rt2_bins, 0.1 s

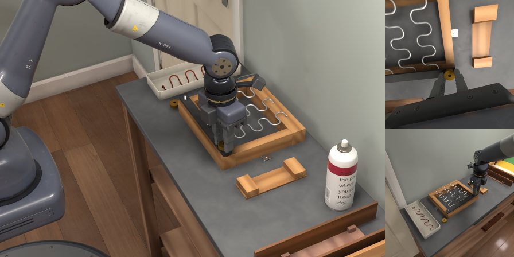R 520 -156 67, 0 0 -100, 15 -99 0, 25. Camera 44 -1121 985, 30 72 -63, 90 -44 -7

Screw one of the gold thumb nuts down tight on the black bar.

0 128 128 128 128 128 118 226
